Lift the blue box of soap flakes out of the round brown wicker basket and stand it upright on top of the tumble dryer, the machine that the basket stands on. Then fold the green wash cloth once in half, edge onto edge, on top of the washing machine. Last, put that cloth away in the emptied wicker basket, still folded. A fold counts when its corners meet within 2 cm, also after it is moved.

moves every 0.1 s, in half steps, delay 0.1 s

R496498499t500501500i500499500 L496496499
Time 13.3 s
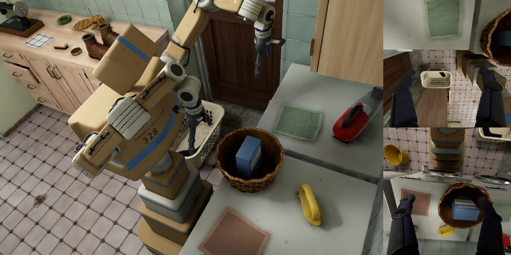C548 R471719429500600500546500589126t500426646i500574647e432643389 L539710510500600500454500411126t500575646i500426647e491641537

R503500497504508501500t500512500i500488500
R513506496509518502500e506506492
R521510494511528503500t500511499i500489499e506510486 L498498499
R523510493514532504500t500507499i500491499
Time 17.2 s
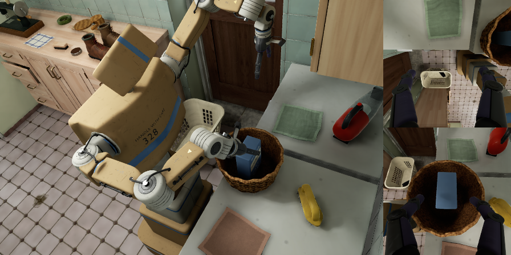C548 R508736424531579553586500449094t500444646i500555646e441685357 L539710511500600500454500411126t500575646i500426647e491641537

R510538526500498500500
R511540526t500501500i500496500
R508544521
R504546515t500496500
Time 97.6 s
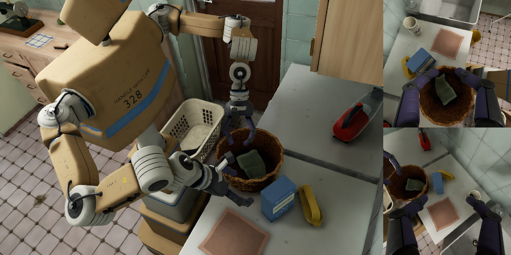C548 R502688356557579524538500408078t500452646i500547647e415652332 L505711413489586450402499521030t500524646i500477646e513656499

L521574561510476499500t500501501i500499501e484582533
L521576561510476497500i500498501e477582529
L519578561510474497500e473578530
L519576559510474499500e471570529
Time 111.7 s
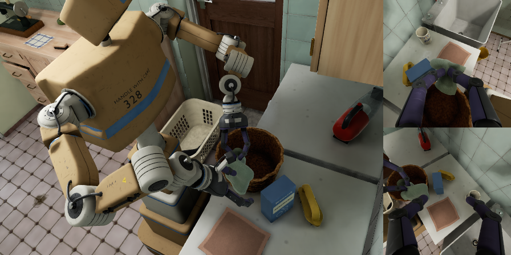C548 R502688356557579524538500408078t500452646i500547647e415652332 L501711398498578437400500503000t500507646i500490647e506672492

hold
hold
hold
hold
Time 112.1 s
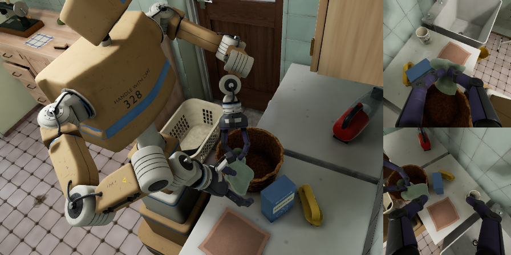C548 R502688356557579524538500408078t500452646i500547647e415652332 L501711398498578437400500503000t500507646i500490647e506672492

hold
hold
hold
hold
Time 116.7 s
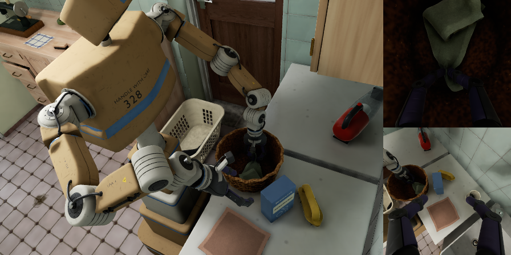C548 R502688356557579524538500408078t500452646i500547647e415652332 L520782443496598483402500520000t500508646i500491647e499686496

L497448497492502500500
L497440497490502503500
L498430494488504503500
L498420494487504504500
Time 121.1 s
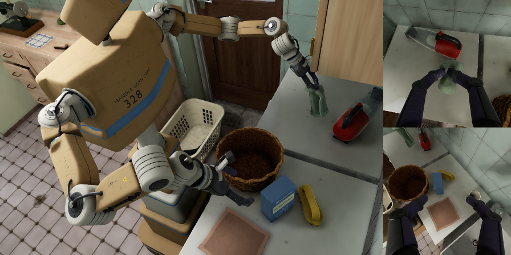C548 R502688356557579524538500408078t500452646i500547647e415652332 L589727487555581481467501406000t500507646i500490647e507677536

hold
L496496499
L497496497
hold
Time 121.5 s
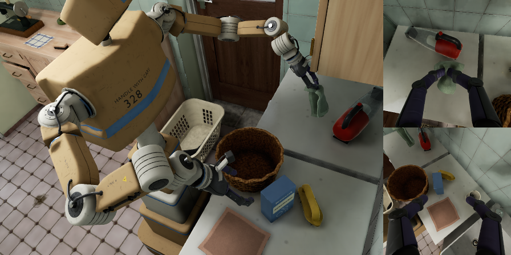C548 R502688356557579524538500408078t500452646i500547647e415652332 L589727487555581481467501406000t500507646i500490647e507677536

hold
L496496499
hold
hold
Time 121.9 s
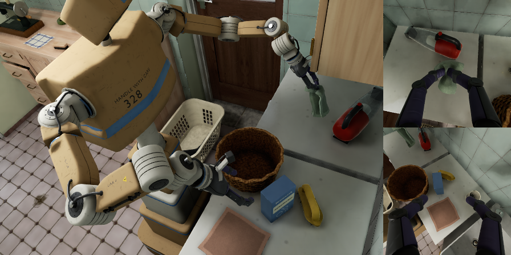C548 R502688356557579524538500408078t500452646i500547647e415652332 L589727486555581481467501406000t500507646i500490647e507677536

hold
hold
hold
hold
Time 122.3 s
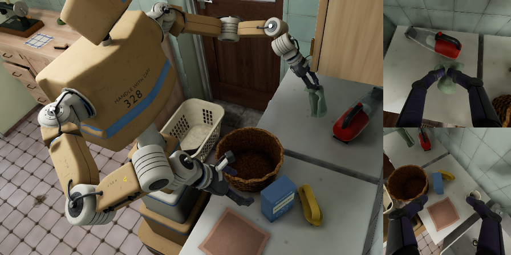C548 R502688356557579524538500408078t500452646i500547647e415652332 L589727486555581481467501406000t500507646i500490647e507677536

hold
hold
hold
hold
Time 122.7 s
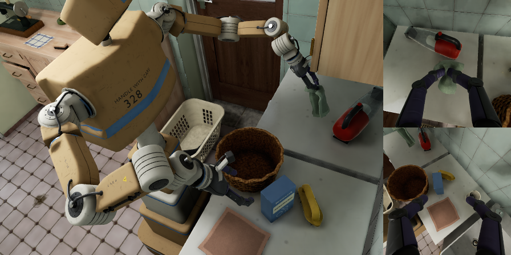C548 R502688356557579524538500408078t500452646i500547647e415652332 L589727486555581481467501406000t500507646i500490647e507677536

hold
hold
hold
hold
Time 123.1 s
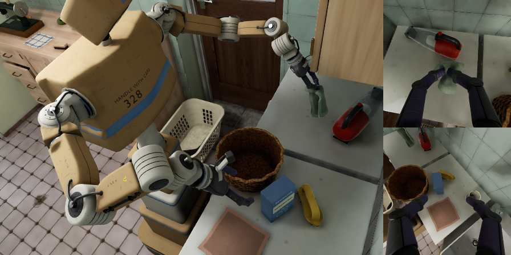C548 R502688356557579524538500408078t500452646i500547647e415652332 L589727486555581481467501406000t500507646i500490647e507677536

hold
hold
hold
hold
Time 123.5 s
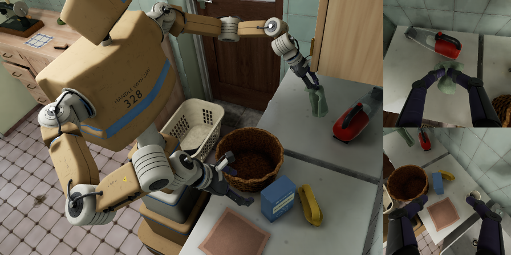C548 R502688356557579524538500408078t500452646i500547647e415652332 L589727486555581481467501406000t500507646i500490647e507677536

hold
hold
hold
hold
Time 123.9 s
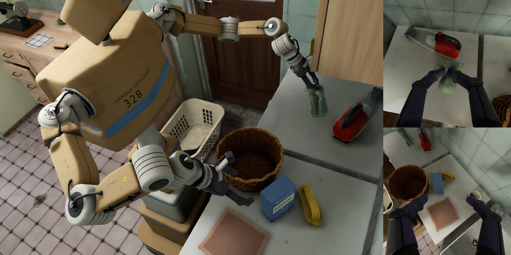C548 R502688356557579524538500408078t500452646i500547647e415652332 L589727486555581481467501406000t500507646i500490647e507677536

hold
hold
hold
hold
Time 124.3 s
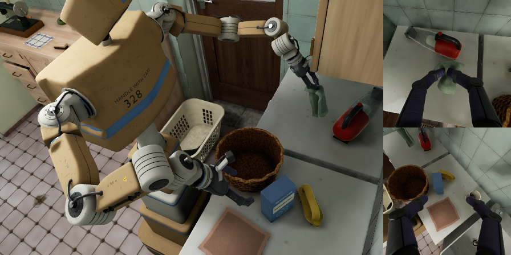C548 R502688356557579524538500408078t500452646i500547647e415652332 L589727486555581481467501406000t500507646i500490647e507677536

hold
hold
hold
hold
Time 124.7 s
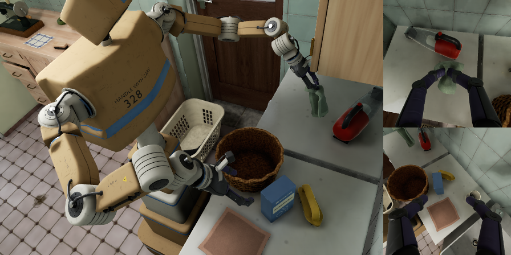C548 R502688356557579524538500408078t500452646i500547647e415652332 L589727486555581481467501406000t500507646i500490647e507677536

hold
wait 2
R496500501
R496508501e502508501 L496494501e503504495
R496516501e504516501 Le507510494
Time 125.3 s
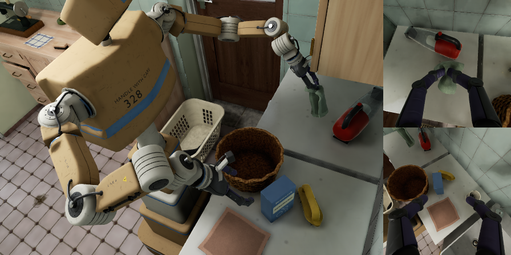C548 R502688357557579524538500408078t500452646i500547647e415652332 L589727486555581481467501406000t500507646i500490647e507677536

R496524501e505524503 Le508518492
R496528499e505530503 Le507524488
R496532499e505534503 Le506528484
R496536501e505538503 Le507532481
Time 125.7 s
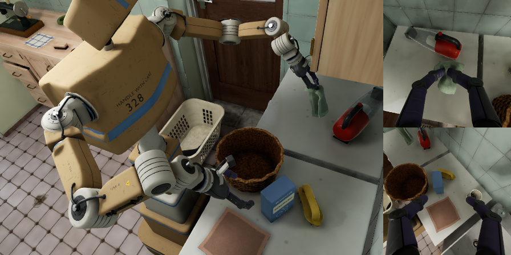C548 R502693356557579524538500408078t500452646i500547647e415657332 L589727486555581481467501406000t500507646i500490647e508681535

R496536501e505540503 Le509534479
R496536501e505538503 Le510532476
R496534501e505536503 Le508530477
R496530501e505532503 L496496499e508524477
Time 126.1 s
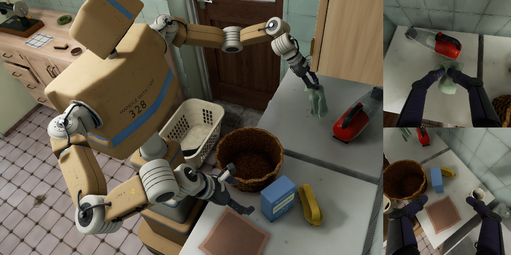C548 R502702356557579524538500408078t500452646i500547647e415666332 L589727486555581481466501406000t500507646i500490647e509688532

R496524501e505526503 Le507520481
R496518501e505522503 L496498501
R496510501 L496498501
hold
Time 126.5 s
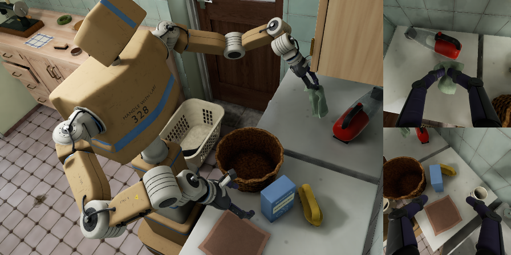C548 R502707356557579524538500408078t500452646i500547647e415672332 L589727486555581481466501406000t500507646i500490647e510693528

hold
hold
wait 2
L496498495500508500500e499508490
L497500488498516501500e499510488
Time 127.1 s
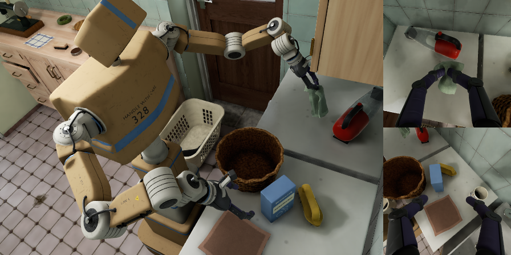C548 R502708356557579524538500408078t500452646i500547647e415672332 L589727486555581481467501406000t500507646i500490647e510693528

L497506482498524501500
L498506480499528498500
L497508476499532498500
L497508474500536500500
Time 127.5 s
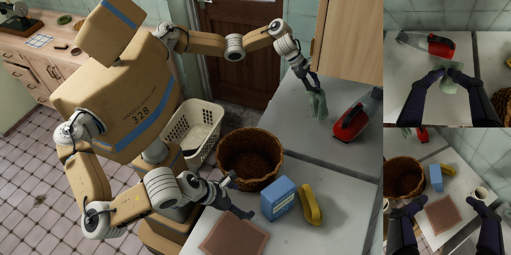C548 R502708356557579524538500408078t500452646i500547647e415673332 L589729483551581472452500412000t500507646i500490647e510694527

L495512476500538500500
L495518476501538502500
L495534481505536505500
L492546488508534508500
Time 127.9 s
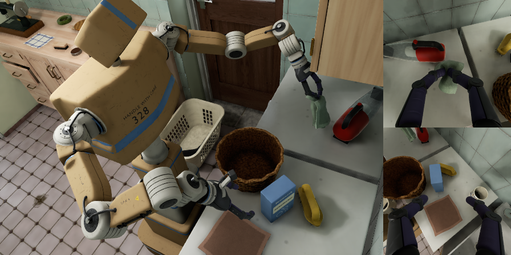C548 R502708357557579524538500408078t500452646i500547647e415673332 L589732477542582460431500428000t500507646i500490647e512690526

L490556503511530509500
L486558518513524509500
L483558534515516508500e508468477
L479554543512510507500e499504498
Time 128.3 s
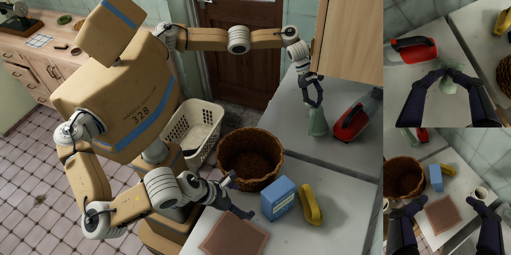C548 R502708356557579524538500408078t500452646i500547647e415673332 L588744477527587458417500444000t500507646i500490647e515680520

L477552550510504506500e494528514
L478550554510502506500e492534515
L480546555509500504500e490534517
R498498501 L480546553509500504500e490532515
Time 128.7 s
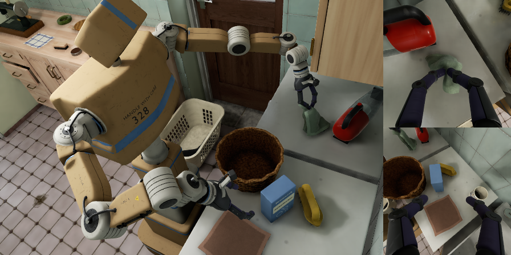C548 R502708357557579524538500408078t500452646i500547647e415673332 L585756487521591464414500448000t500507646i500490647e514684522

L481544557509502504500e490530515
L481540557507502504500e488530516
L480534562507500504500e488526518
L481528564507500504500e489522520
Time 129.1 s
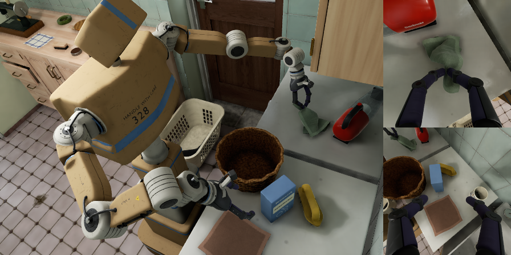C548 R502708357557579524538500408078t500452646i500547647e415673332 L582766499518593469414500449000t500507646i500490647e512690526

L481526566507502502500e491516521
L482524568507502502500e494508523
L484522567e493508521
L481522566505500503500e488516518
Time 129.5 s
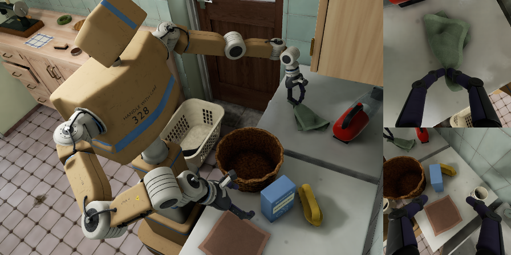C548 R502708357557579524538500408078t500452646i500547647e415673332 L579773513515595474413500450000t500507646i500490647e510694532

L481522566507502502500e488516516
L481522566507502502500e491512513
L482518561507502502500e494506510
L484516552505502503500e498500507
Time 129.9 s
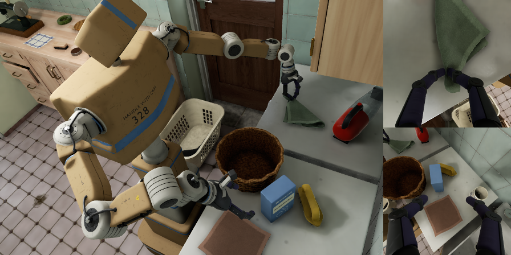C548 R502708357557579524538500408078t500452646i500547647e415673332 L576778527513596476413500451000t500507646i500490647e507697536

L487510541505502503500e500498500
L488506532504502501500
L490500517
hold
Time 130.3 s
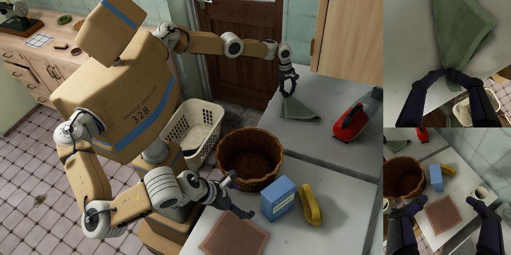C548 R502708357557579524538500408078t500452646i500547647e415673332 L574782537511597479412499452000t500507646i500490647e507697538

hold
hold
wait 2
Lt500481490i500529483
Lt500499496i500510493
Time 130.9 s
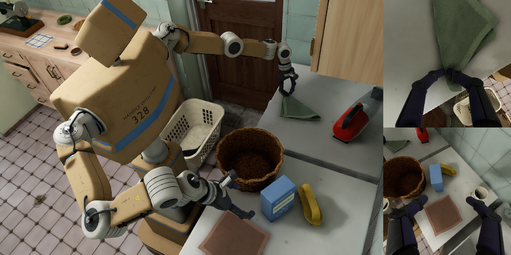C548 R502708357557579524538500408078t500452646i500547647e415673332 L574782538511597479412500452000t500507646i500490647e507697538

Lt500519500i500486499
Lt500526500i500477500
Lt500526501i500472501
Lt500513500i500483501
